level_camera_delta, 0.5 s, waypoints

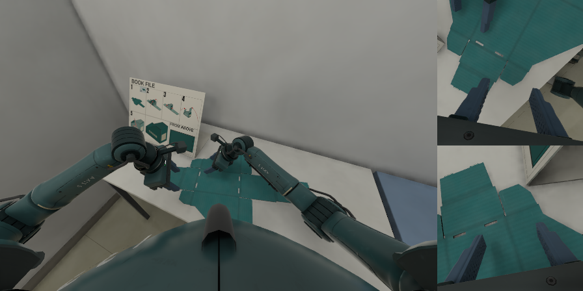R -40 531 399, -60 78 18, 28 0 96, 70. L -141 420 256, 23 95 18, 14 15 -98, 56. Base. Head 0 46. Camera 578, 0 72 70, 100 0 0

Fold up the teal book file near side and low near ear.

R500500500500500500500 L533595487491525525500 B500500500
